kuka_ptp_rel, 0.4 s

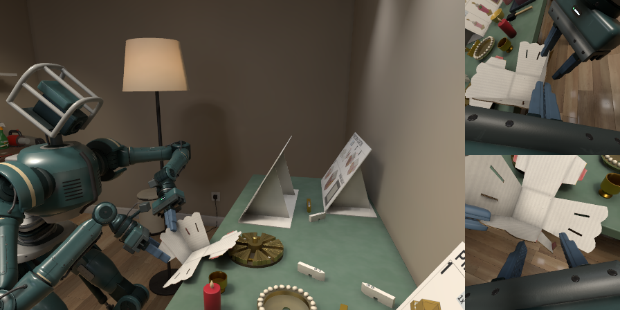R joints 34 36 -40 132 -156 85 22, 476 -119 815, 73 23 -65, 48 -84 24, 56. L joints 91 37 -96 118 -124 36 -6, 463 -40 859, 42 -70 -57, -81 0 -59, 1. Torso joints 230. Base. Camera 869 -835 1291, -24 94 -22, 97 25 -1

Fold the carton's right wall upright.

R: PTP_REL {A1 -0.97, A2 2.61, A3 1.32, A4 0.67, A5 2.68, A6 -3.12, A7 -2.22}
R: GRIP(63.9)
L: GRIP(0.2)
